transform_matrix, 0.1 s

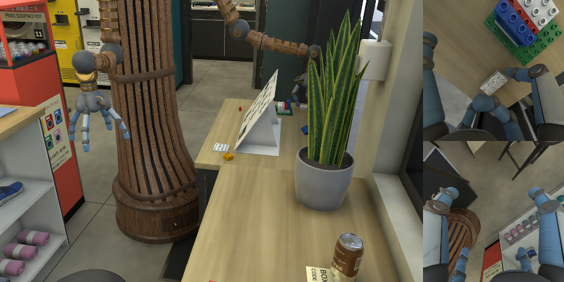R 444 -499 899, 12 0 -99, -70 -71 -8, 195, tips 0 -110 179, 109 0 179, 0 109 179, -109 0 179. L 554 653 792, 3 -4 -100, -76 -66 0, 80, tips 0 50 179, 140 0 161, 0 -50 179, 26 0 113. Base. Camera 1656 -921 1487, -70 56 -45, 63 78 0
right matrix: 0.706 -0.698 0.117 0.444 -0.703 -0.711 -0.002 -0.499 0.084 -0.081 -0.993 0.899; gripper: 0.195; thumb: 0.000 -0.110 0.179; index: 0.109 0.000 0.179; middle: 0.000 0.109 0.179; ring: -0.109 0.000 0.179
left matrix: 0.655 -0.755 0.030 0.554 -0.754 -0.656 -0.041 0.653 0.051 0.004 -0.999 0.792; gripper: 0.080; thumb: 0.000 0.050 0.179; index: 0.140 0.000 0.161; middle: 0.000 -0.050 0.179; ring: 0.026 0.000 0.113
base: 0.000 0.000 0.000

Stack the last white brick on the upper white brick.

right matrix: 0.706 -0.698 0.116 0.444 -0.703 -0.711 0.000 -0.499 0.083 -0.081 -0.993 0.899
left matrix: 0.650 -0.759 0.033 0.554 -0.758 -0.651 -0.036 0.652 0.049 -0.002 -0.999 0.784; index: 0.141 0.000 0.161
